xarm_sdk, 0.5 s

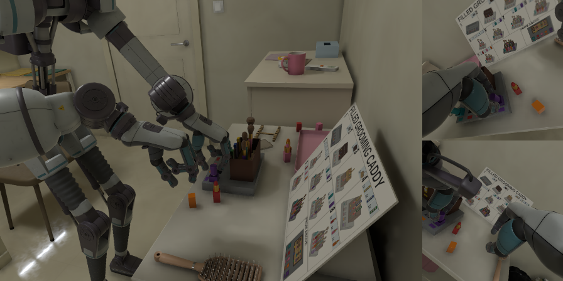R 591 -275 154, 22 4 -97, 96 17 22, 13, tips 22 35 154, 23 82 155, 9 54 93. L 604 -88 81, -1 1 -100, -97 -23 1, 13, tips 21 -34 153, 23 -82 155, 9 -54 92. Base. Camera 864 -794 528, -31 84 -44, 95 31 -7
right.set_servo_cartesian([591.0, -274.8, 153.5, 167.2, 0.2, 99.9])
right.set_gripper_position(95)
right.move_thumb(21.7, 34.6, 153.6)
right.move_index(22.8, 82.2, 154.9)
right.move_middle(9.0, 54.5, 92.6)
left.set_servo_cartesian([604.4, -88.4, 81.0, 179.5, 0.5, -76.5])
left.set_gripper_position(94)
left.move_thumb(21.5, -34.5, 152.7)
left.move_index(23.1, -82.0, 154.5)
left.move_middle(8.6, -54.0, 92.3)
base.move(0.0, 0.0, 0.0)

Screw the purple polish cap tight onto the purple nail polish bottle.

right.set_servo_cartesian([591.1, -274.8, 153.6, 167.1, 0.2, 99.9])
right.set_gripper_position(98)
right.move_thumb(21.7, 34.7, 153.6)
right.move_index(22.9, 82.5, 154.9)
right.move_middle(8.9, 54.5, 92.7)
left.set_servo_cartesian([604.6, -88.7, 83.1, 179.9, 0.2, -76.5])
left.set_gripper_position(36)
left.move_thumb(21.6, -40.2, 152.7)
left.move_index(24.2, -75.2, 154.6)
left.move_middle(8.6, -54.1, 92.5)
base.move(0.1, 0.1, 0.0)
